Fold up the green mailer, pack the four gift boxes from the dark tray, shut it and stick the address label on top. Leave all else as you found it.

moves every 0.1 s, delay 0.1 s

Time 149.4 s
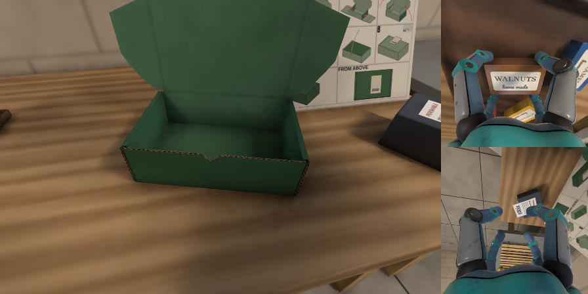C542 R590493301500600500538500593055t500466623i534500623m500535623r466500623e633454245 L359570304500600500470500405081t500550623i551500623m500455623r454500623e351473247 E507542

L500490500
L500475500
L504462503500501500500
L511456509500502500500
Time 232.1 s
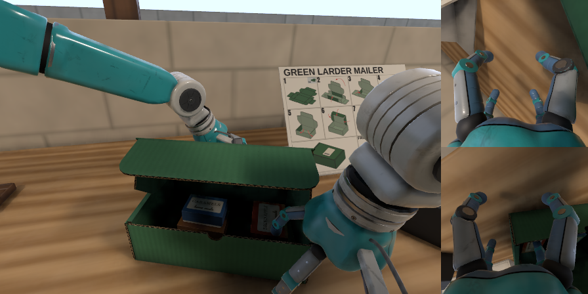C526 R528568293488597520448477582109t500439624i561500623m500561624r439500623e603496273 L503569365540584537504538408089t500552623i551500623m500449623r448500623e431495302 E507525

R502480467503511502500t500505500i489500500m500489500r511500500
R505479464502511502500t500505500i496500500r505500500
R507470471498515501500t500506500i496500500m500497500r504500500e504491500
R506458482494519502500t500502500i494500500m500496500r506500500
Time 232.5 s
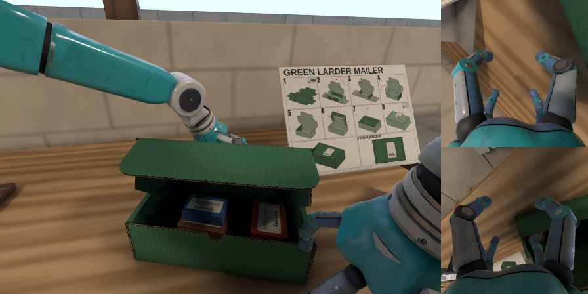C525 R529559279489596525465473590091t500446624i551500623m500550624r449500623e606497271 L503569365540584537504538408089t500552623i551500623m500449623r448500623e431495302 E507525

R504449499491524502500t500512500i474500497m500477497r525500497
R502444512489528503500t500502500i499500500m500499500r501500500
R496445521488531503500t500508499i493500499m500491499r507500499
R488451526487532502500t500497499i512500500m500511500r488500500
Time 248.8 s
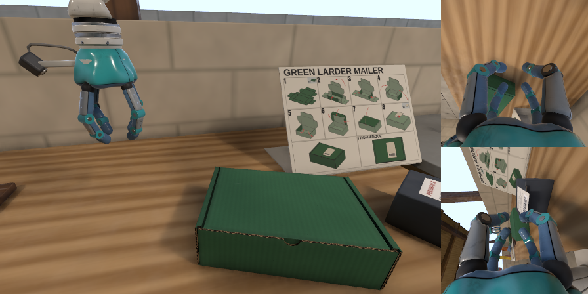C525 R623553300436517575454570445028t500479623i520500623m500520623r480500623e620537198 L456536331500600500410500543039t500527623i527500623m500474623r474500623e393472296 E507525

R494509505499500500500
R489518511
R487520513
R487516512
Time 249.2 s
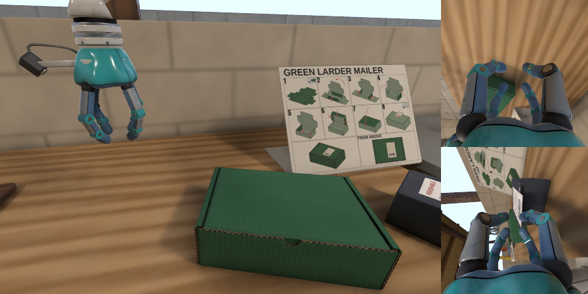C525 R620559303436517575454569445028t500479623i520500623m500520623r480500623e618538201 L456536331500600500410500543039t500527623i527500623m500474623r474500623e393472296 E507525

R488508511
R490502510
R491500510
R491499509
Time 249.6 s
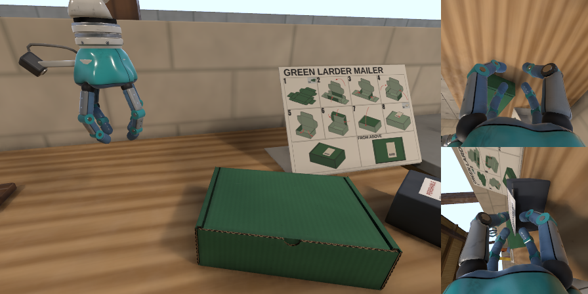C525 R615563308436517575454569444028t500479623i520500623m500520623r480500623e616541205 L456536331500600500410500543039t500527623i527500623m500474623r474500623e393472296 E507525

R494499505
R498499501
hold
hold
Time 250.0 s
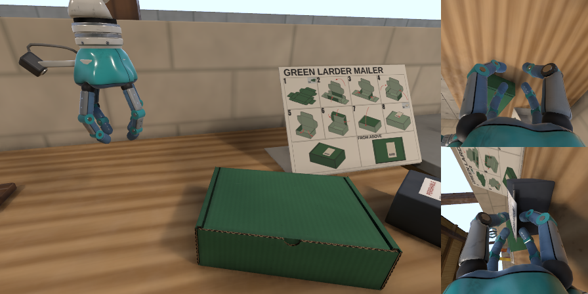C525 R613563311436517575454569445028t500479623i520500623m500520623r480500623e615541207 L456536331500600500410500543039t500527623i527500623m500474623r474500623e393472296 E507525

Rt500505500i495500500m500496500r504500500
hold
Rt500505500m500496500r504500500
Rt500505500i495500500m500495500r505500500
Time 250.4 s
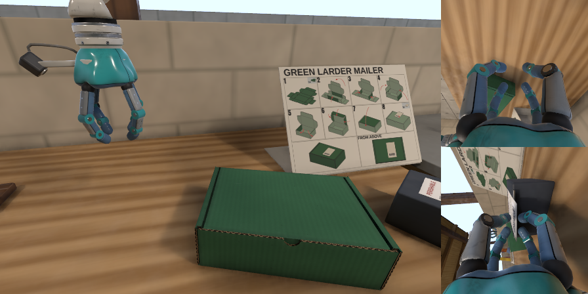C525 R613563311436517575454569444021t500484623i517500623m500518623r483500623e615541207 L456536331500600500410500543039t500527623i527500623m500474623r474500623e393472296 E507525

Rt500505500i495500500
Rt500505500i495500500m500495500r505500500
Rt500505500i495500500m500495500r505500500
Rt500505500i495500500m500495500r505500500
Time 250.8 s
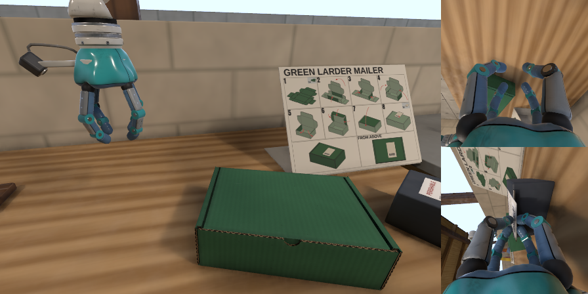C525 R613563311436517575454569444010t500489623i512500623m500513623r487500623e615541207 L456536331500600500410500543039t500527623i527500623m500474623r474500623e393472296 E507525

Rt500505500i495500500m500495500r505500500
Rt500505500i494500500m500495500r505500500
Rt500500499i499500500m500494500r506500500
Ri500500499m500499499r506500499
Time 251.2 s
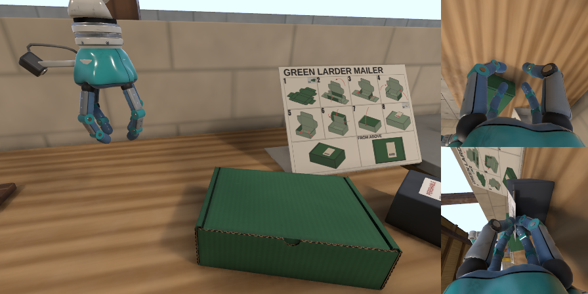C525 R613563311436517575454569445003t500493624i509500625m500509624r491500624e615541207 L456536331500600500410500543039t500527623i527500623m500474623r474500623e393472296 E507525

Rt500508496i490500494m500491495r509500495
Rt500513493i482500489m500485490r515500489
Rt500517491i477500486m500479486r520500486
Ri479500487
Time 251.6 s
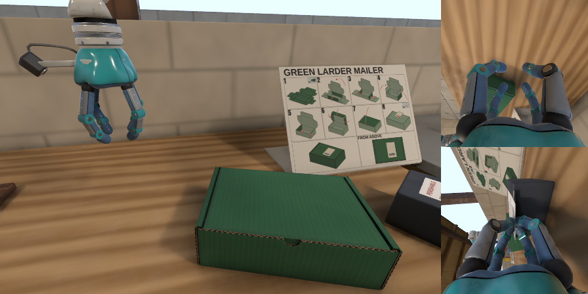C526 R613563311436517575454569445000t500494623i507500623m500507623r493500623e615541207 L456536331500600500410500543039t500527623i527500623m500474623r474500623e393472296 E507525

R500496499m500481487r519500487
R500492499
R501486498
R503480496
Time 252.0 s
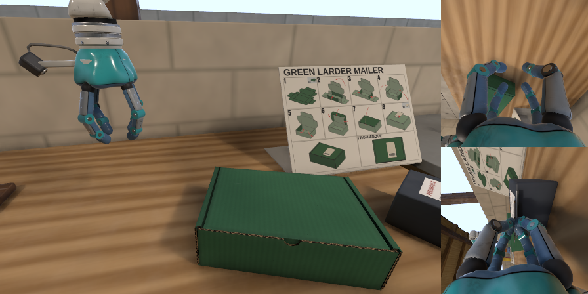C526 R613561311436517575454569445000t500494624i506500623m500507623r494500623e615541207 L456536331500600500410500543039t500527623i527500623m500474623r474500623e393472296 E507525

R505477494
R505475494
R504480496
R502490498
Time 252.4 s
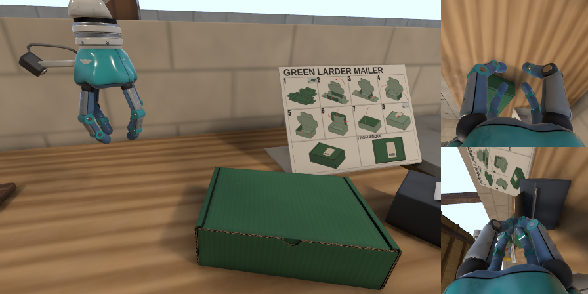C525 R615551309436518575454569444000t500494624i506500623m500507623r494500623e618538203 L456536331500600500410500543039t500527623i527500623m500474623r474500623e393472296 E507525

R500497499
Rt500515490i481500487m500482488
hold
R502489497500501499500
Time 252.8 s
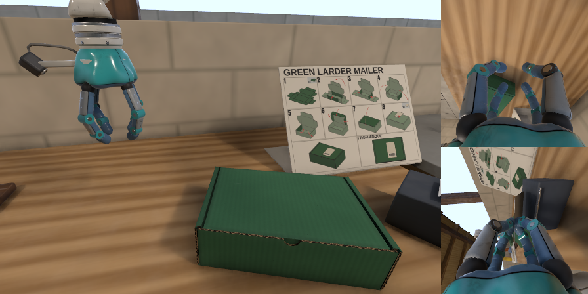C525 R615550308436518575454569444000t500494623i506500623m500507623r494500623e619538203 L456536331500600500410500543039t500527623i527500623m500474623r474500623e393472296 E507525

R505471492500502499500
R497467491501507497500
R481480496501516493500
R470490501502522490500
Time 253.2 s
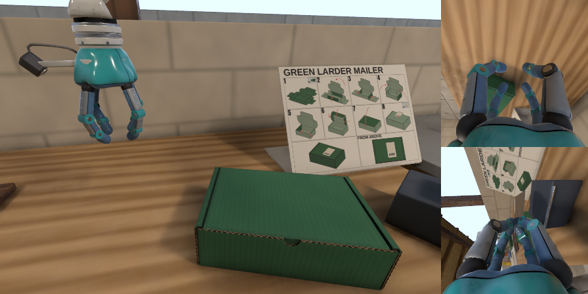C525 R614541306443520580452571448000t500494623i506500623m500507623r494500623e622535197 L456536331500600500410500543039t500527623i527500623m500474623r474500623e393472296 E507525

R467488505504517492500e522470480 L499499499
R474489505505508496500e544440499
R489499499501506498500e548422512
R493503499500506499500e534432522
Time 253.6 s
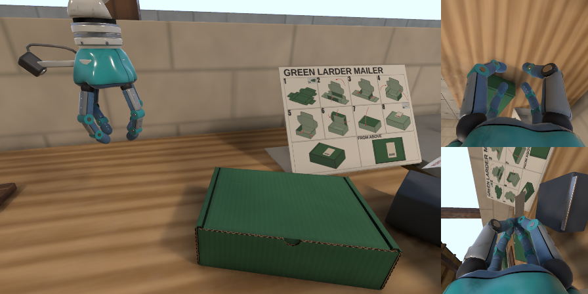C525 R602538308463522590450578461000t500494623i506500623m500507623r494500623e631521189 L456536331500600500410500543039t500527623i527500623m500474623r474500623e393472296 E507525

R491500500501506499500e521447528
R497499499500507497500e513457525
R499500498500507497500t500516490i481500488m500483489
R495500499500506497500
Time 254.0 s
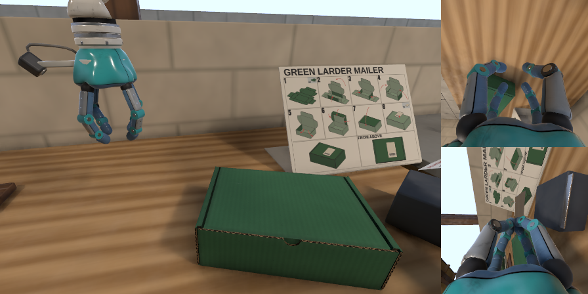C526 R601539308473523594449579466000t500494623i506500623m500507623r494500623e642495199 L456536331500600500410500543039t500527623i527500623m500474623r474500623e393472296 E507525

R493500500500506498500
R492499501500506498500
R491500500500505497500
R491499500500505497500
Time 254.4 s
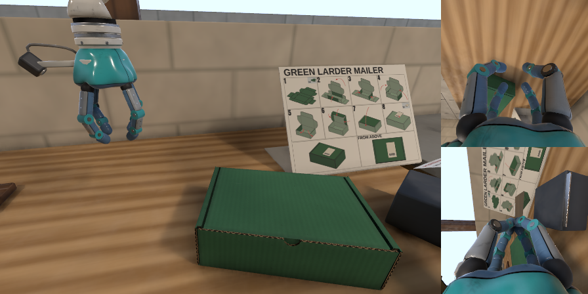C526 R598540308483523596449581471000t500494623i506500623m500507623r494500623e643494204 L456536331500600500410500543039t500527623i527500623m500474623r474500623e393472296 E507525

R491499500501505498500
R488499501501507498500
R473499504501514495500e488539521
R457499506501522492500
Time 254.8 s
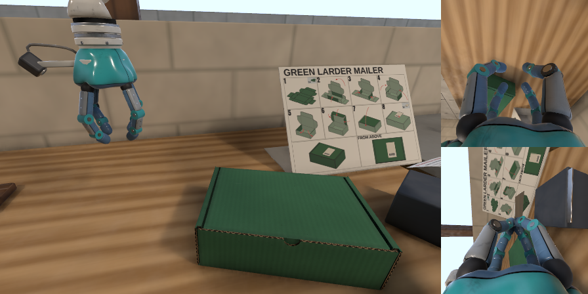C525 R593540309494522597450584478000t500494623i506500623m500507623r494500623e642498208 L456536331500600500410500543039t500527623i527500623m500474623r474500623e393472296 E507525

R446498506500524493500
R440495506499521495500
R438493507498516499500t500517489i482500488e432556553
R438492509497510503500
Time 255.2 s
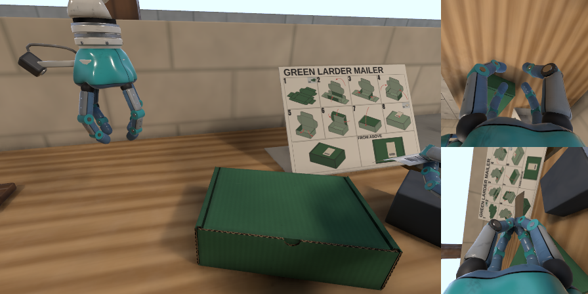C526 R570539312526522594452588493000t500494623i506500623m500507623r494500623e623528227 L456536331500600500410500543039t500527623i527500623m500474623r474500623e393472296 E507525

R438493510496504505500e430535528 L510499502500503500500
R439493511495500508500e425535509 L527501506501508500500
R441494511493496510500e430526504 L539502508501511500500
R441495511492492512500e440514506 L543502509500512500500
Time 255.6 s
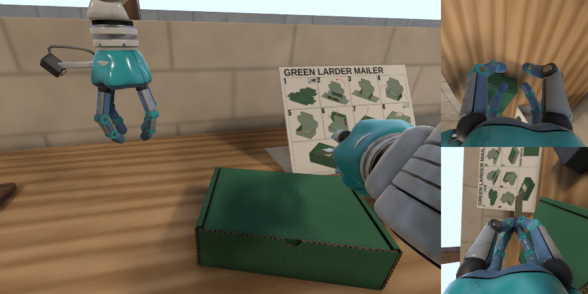C525 R543537318528531591444582489000t500494623i506500623m500507623r494500623e592545240 L464537333500600501414500550039t500527623i527500623m500474623r474500623e398473299 E507525

R440497510490487515500e451507504 L542502510500512500500
R440499508488481518500e459505500 L542502510500512500500
R455500505491482515500e471505495 L532501507500509500500
R479500502496491507500e486503495 L516500502
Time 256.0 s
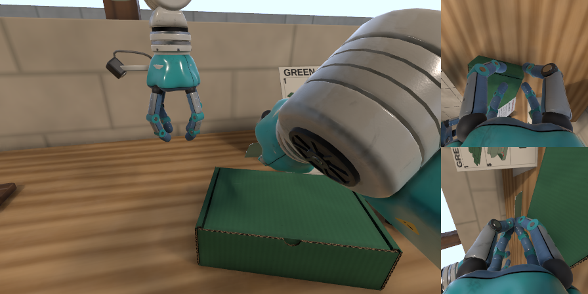C526 R517537322500549587432564464000t500494623i506500623m500507623r494500623e569549242 L482538337500600500424500565039t500527623i527500623m500474623r474500623e416475304 E507525

Rt500517488i482499489m501484490
L499499499501500499500
hold
hold
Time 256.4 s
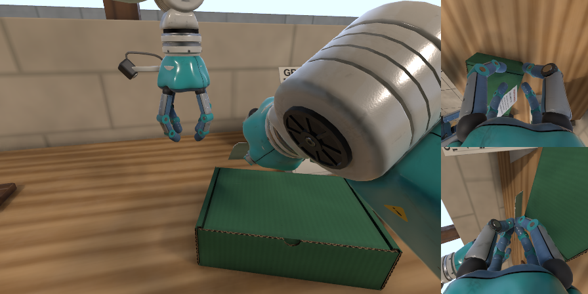C525 R514537323494550586432561460000t500494623i506500623m500507623r494500623e565549241 L484539338500600500425500566039t500527623i527500623m500474623r474500623e420476304 E507525

B500500495
B500500482
L501498499 B500500464
R501498498 B500499450
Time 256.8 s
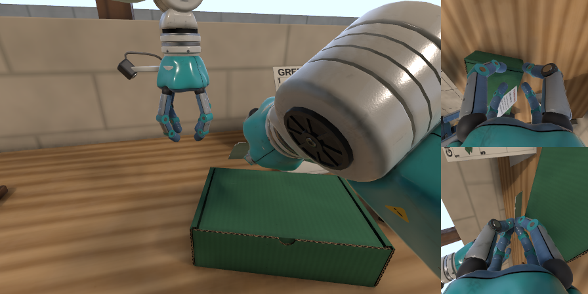C526 R514537323494550586432561460000t500494623i506500623m500507623r494500623e565549242 L484539338500600500425500566039t500527623i527500623m500474623r474500623e419476303 E507525

B500497444
R501499500 B500495445
R501499500 L500499500 B500494456
B500492473
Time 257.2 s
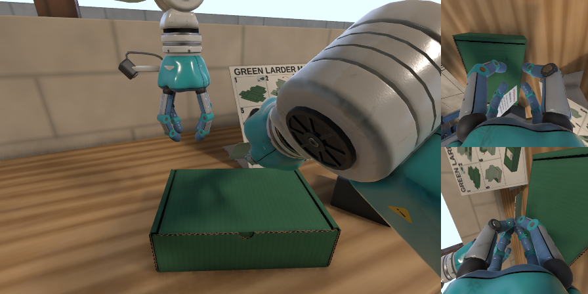C525 R514537322494550586432561460000t500494623i506500623m500507623r494500623e565550242 L485539338500600500425500566039t500527623i527500623m500474623r474500623e419476303 E507525

R499499500
L498498499
R498498498
hold
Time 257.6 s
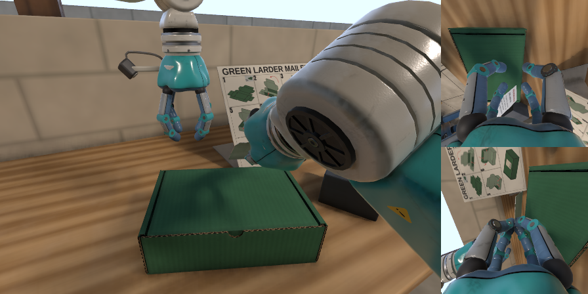C525 R514537323494550586432561460000t500494623i506500623m500507623r494500623e566550241 L484538338500600501425500566039t500527623i527500623m500474623r474500623e420476304 E507525

R500499500
hold
hold
hold
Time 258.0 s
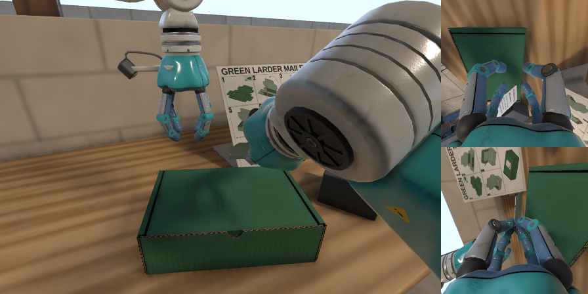C525 R514537323494550586432561460000t500494623i506500623m500507623r494500623e565550241 L484539338500600500425500566039t500527623i527500623m500474623r474500623e420476304 E507525

hold
R488502502497500500500t500518488m501484490e480501497 B500500500
R477505504494500500500m501484490e468498500
R480510502490500499500m501484490e478494508
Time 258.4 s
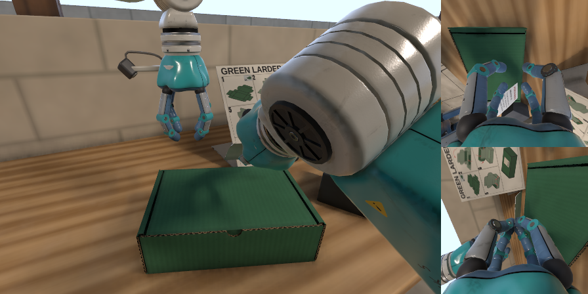C526 R511538323494553585432560458000t500495623i506500623m500507623r494500623e562550240 L484539338500600500425500566039t500527623i527500623m500474623r474500623e420476304 E507525

R491514500488500499500i483500489m501484490e490493509 L502500500
R498516493491500500500m501484491e497500499 L514507501
R500515486m501484491 L525514500
R501515484m501484490e500510480 L530517499
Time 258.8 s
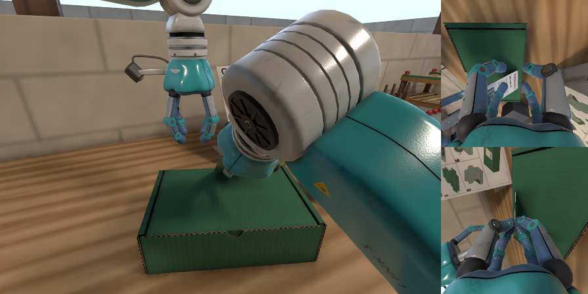C526 R507545322495564577432554450000t500495623i506500623m500507623r494500623e556548242 L488541338500600500425500566039t500527623i527500623m500474623r474500623e422477304 E507525

R501516487m501484490e496510476 L530517499
R500516489m501484490e496509479 L527519498504500501500
R500515491m501484490e497507481 L524520496507500501500
R501514493m502484490e499505485 L520520494508500500500
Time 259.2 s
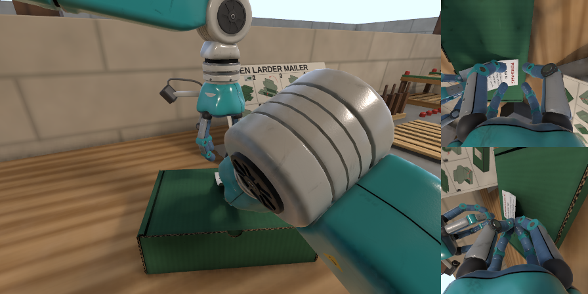C526 R507552317495564577432554450000t500495623i506500623m500507623r494500623e555552233 L501550337499600504425497566039t500527623i527500623m500474623r474500623e436482304 E507525

R500513495m502484490 L515520494508500500500
R500508497m502484490 L508519496
Rm502484490 L503516498502500500500
Ri483500490m502484490 L500509499
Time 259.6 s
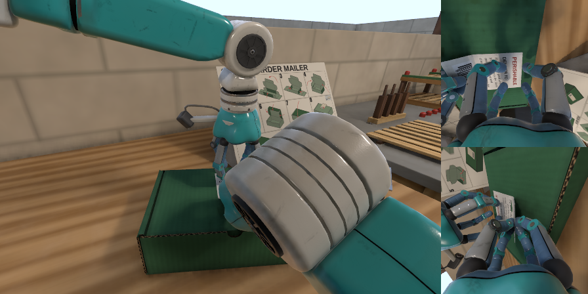C526 R507557315495564577432554450000t500495623i506500623m500507623r494500623e555554228 L506559336499599512425492566039t500527623i527500623m500474623r474500623e441486303 E507525

Rm502484490
Rm502484490 Lm500499501
Rm502484490 Li501500501
Rt500514491i487500493m501488493r515500491
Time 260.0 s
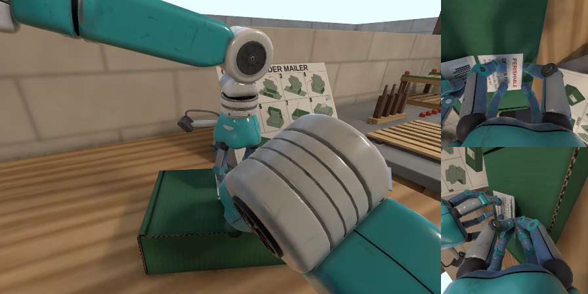C525 R507558315495564577432554450000t500495623i506500623m500507623r494500623e556554228 L506560336500599512425491566039t500527623i526500622m500474622r474500623e442488302 E507525

Rt500505497i495500498m500496498r505500497 Lm500498501
Rt500499500i501500500m500501500r499500500 Li501500502
Rt500498500i502500500m500502500r498500500 Lm500498502
Rt500497500i504500500m500503500r497500500
Rt500496499i505500499m500504499r496500499 Li502500502m500497502
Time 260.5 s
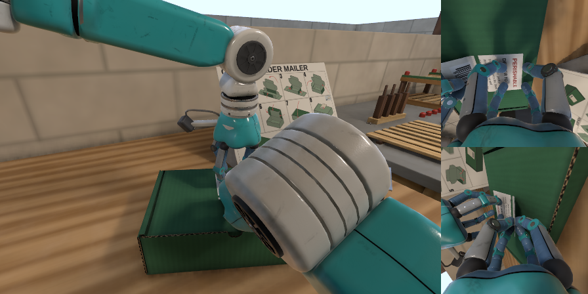C525 R507557315495564577432554450004t500492624i508500624m500509624r491500624e556554228 L506559336500599512425491566039t500527623i526500623m500474623r474500623e442488302 E507525

Rt500489499i513500499m500511499r491500499 Lm500497501
Ri514500500r491500500
Rt500493500i514500499m500507500 Li503500501m500497501
Ri511500501m500502501
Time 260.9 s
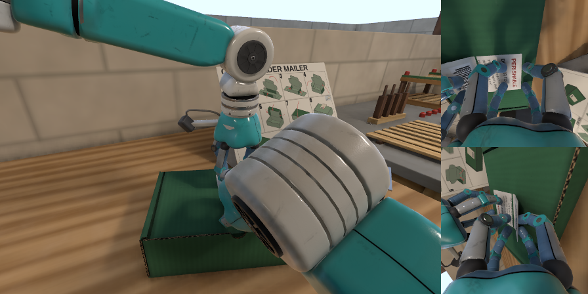C525 R507557315494564577432554450022t500482623i516500622m500518622r484500623e556554228 L507559336500599512425492566040t500527623i525500623m500473623r474500623e442488302 E507525

Ri509500501
Li504500501
Ri507500502
Ri506500502
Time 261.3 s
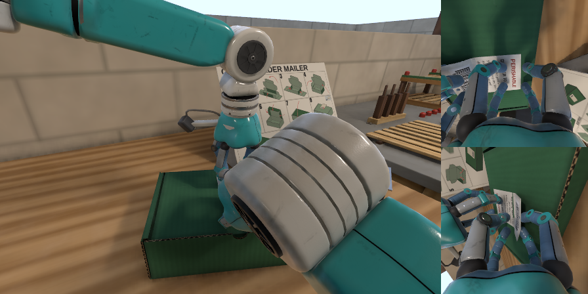C525 R507557315494564577432554450025t500481623i520500622m500519623r481500623e556554228 L507559336500599512425492566040t500527623i526500623m500473623r474500623e442488302 E507525

R502499498i505500502
R502498492i504500502 Lm500498500
R504497486i503500502
R509493481i501500501 Li504500500
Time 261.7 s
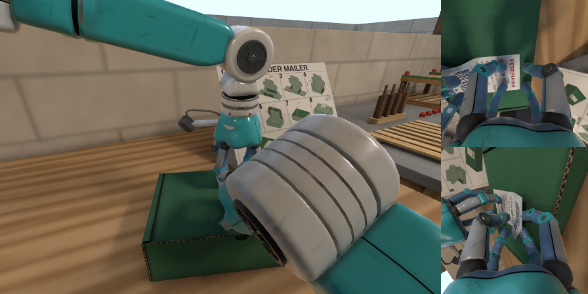C525 R507557313494564577432554450025t500481623i524500624m500519623r481500623e556554227 L507559335500599512425492566041t500527623i527500623m500472623r474500623e441488302 E507525

R515487479i499500500
R524480482499502499500i498500499e512503492 Li503500501m500501501
R533477487499503499500i497500499e514502497
R541477498500507500500i495500498e504502495 Li500500501m500502501
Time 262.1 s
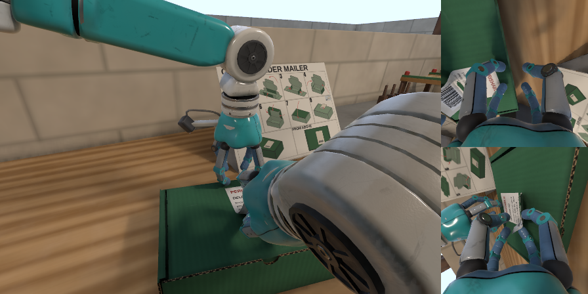C525 R515552306496564577432554451025t500481623i524500625m500519624r481500623e559556223 L507559335500599512425492566041t500527623i529500623m500471623r474500623e442488302 E507525

R545482508500512500500i496500499e494501496
R545485515500514500500i497500499e487499500
R546486518500515500500e486497505 Li499500501m500502500
R547487518500516499500
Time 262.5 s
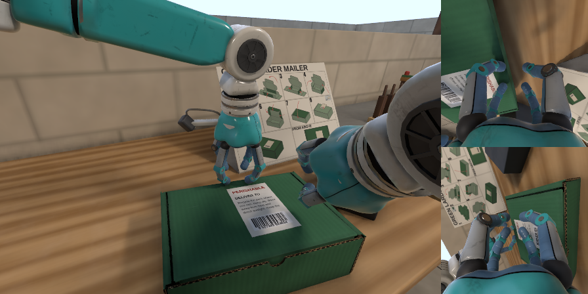C525 R535544310508564576424554463025t500481623i520500624m500519624r481500623e558556222 L507559336500599512425492566041t500527623i528500623m500472623r474500623e441487303 E507525

R543487517500515499500 Lm500503500
R526492510500509500500 Li499500500
Li499500500
R500498500
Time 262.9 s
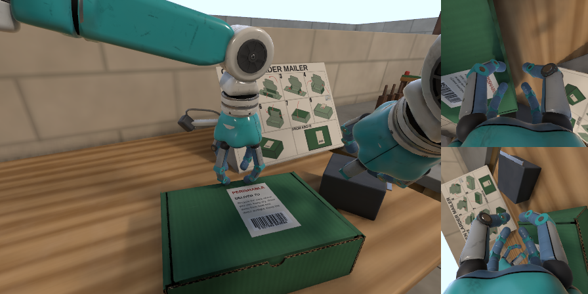C525 R550540315521564574419554476025t500481623i519500623m500519623r481500623e556555227 L507559335500599512425492566040t500527623i528500623m500473623r474500623e441487303 E507525

Li498500501
L498503501
L498499501
L500495499500499500500
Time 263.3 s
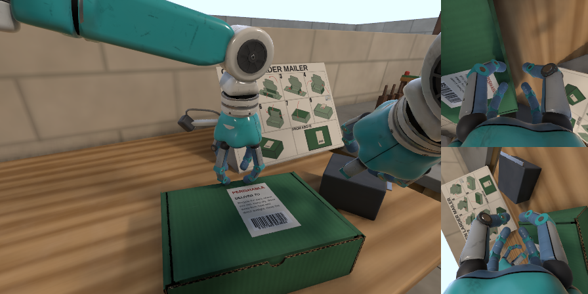C525 R550540315521564574419554477025t500481623i519500623m500519623r481500623e556555227 L506559335500599512425492566039t500527623i527500623m500474623r474500623e441487303 E507525

R500499500 L507494488496495499500i499500500
L515496474491490499500i500500499m500499500
L518499468489488498500
L517500471490489498500
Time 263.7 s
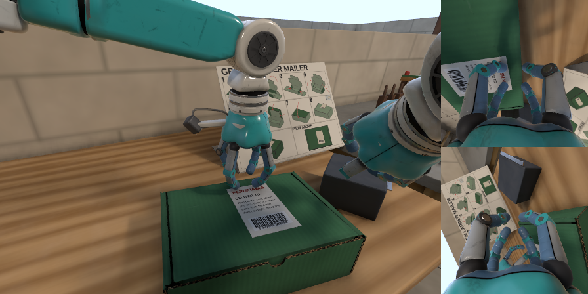C525 R550540315521564574419554477025t500481623i519500623m500519623r481500623e556555227 L510558328500600503419498558039t500527623i526500623m500474623r474500623e443488302 E507525

L510504482493493499500i501500500
L503507493
L500505499
L500504499501500500500
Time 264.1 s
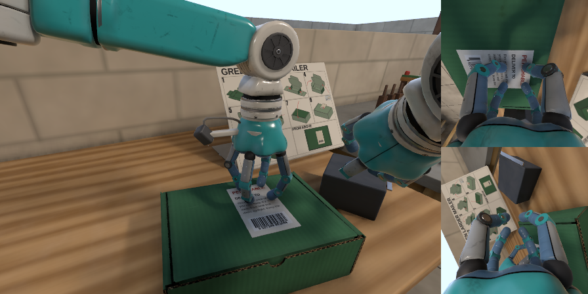C525 R550540315521564574419554477025t500481623i519500623m500519623r481500623e557555227 L514559322501600495414503551039t500527623i526500623m500474623r474500623e446491301 E507525

L500504499505501501500e500496501
L500503499508501502500r499500501
L500501499510500503500
L500500500510500503500
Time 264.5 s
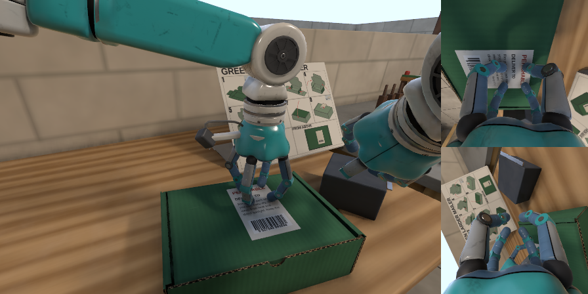C525 R550540315521564574419554476025t500481623i519500623m500519623r481500623e557555227 L514560322499600504414497551039t500527623i527500623m500474623r473500623e446488301 E507525

L499501500507500502500m500499500
L499500501
L499497501
L500493499
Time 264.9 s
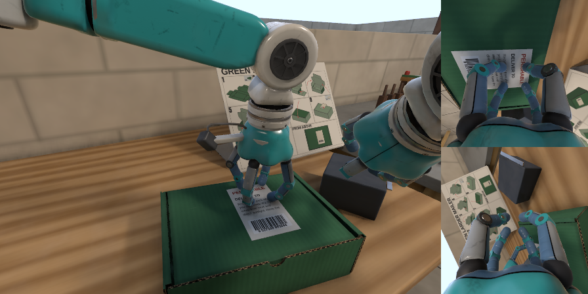C525 R550540315521564574419554477025t500481623i519500623m500519623r481500623e556555227 L514559321497599511414492550039t500527623i527500623m500474623r473500624e447487301 E507525

L503492488
L505496479
L504503484
L501508494
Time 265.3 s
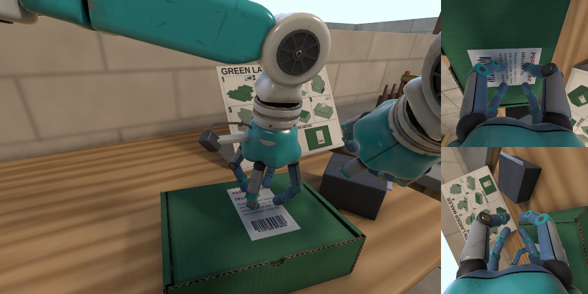C525 R550540315521564574419554477025t500481623i519500623m500519623r481500623e556555227 L515558316497599512414491550040t500527623i527500623m500473623r473500624e447486301 E507525

L500506499
L500500500
L500496500
L500492498
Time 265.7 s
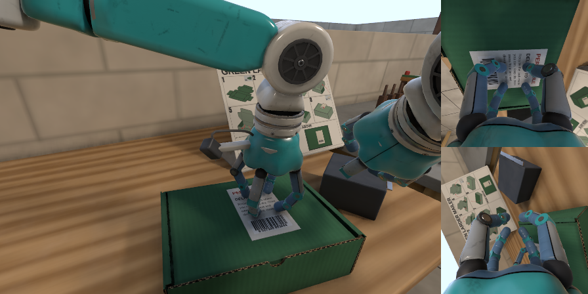C525 R550540315521564574419554476025t500481623i519500623m500519623r481500623e556555227 L516559316497599512414491550040t500527623i527500623m500474623r473500624e448487301 E507525

L503493489
L505497481
L504503485
L501507494
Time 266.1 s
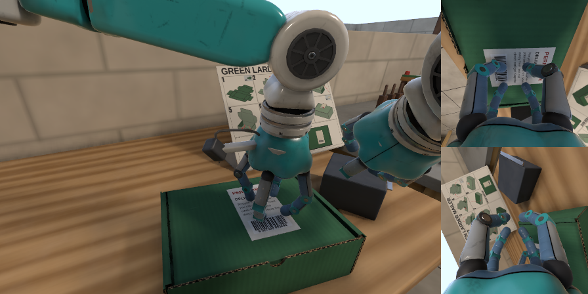C525 R550540315521564574419554476025t500481623i519500623m500519623r481500623e556555227 L517558311497599512414491550040t500527623i527500623m500473623r473500624e448486301 E507525

L500505499
L500501500
hold
hold
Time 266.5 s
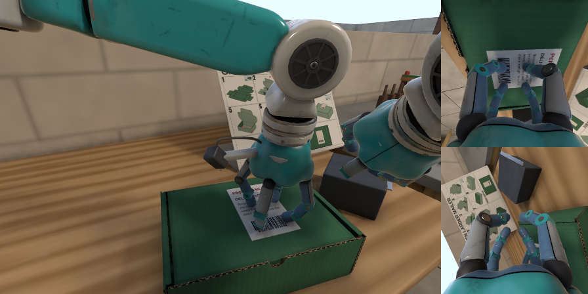C525 R550540315521564574419554477025t500481623i519500623m500519623r481500623e556555227 L517560310497599512414491550040t500527623i527500623m500473623r473500624e448487301 E507525

L500502500m500500501
L500503500
hold
Lm500499501
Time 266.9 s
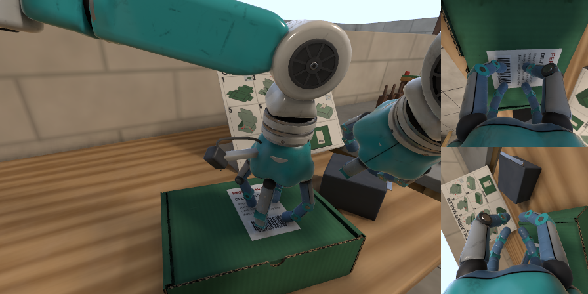C525 R550540315521564574419554477025t500481623i519500623m500519623r481500623e557555227 L517560310497599511414492550039t500527623i526500623m500474623r473500624e449487301 E507525

Li501500501
Lm500498501
hold
hold
